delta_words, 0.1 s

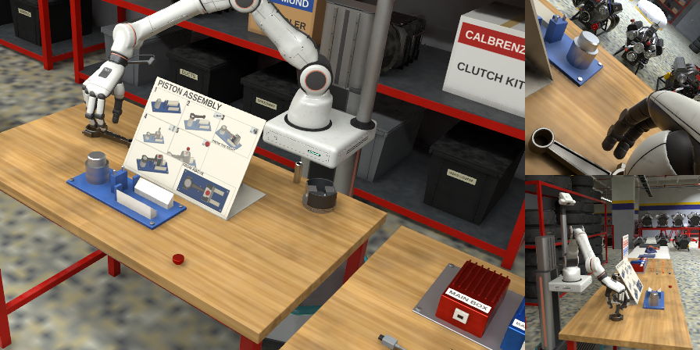R -431 948 1897, 0 100 0, -50 0 -87, 48, tips 21 32 177, 34 101 178, 9 101 178, -14 57 94, -30 56 84. Camera 1009, 5 50 86, 100 -9 0

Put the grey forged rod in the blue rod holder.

R down 7 near 1 tipaway 0 close 4t500504500i500498500m500497500r500500500l500500500
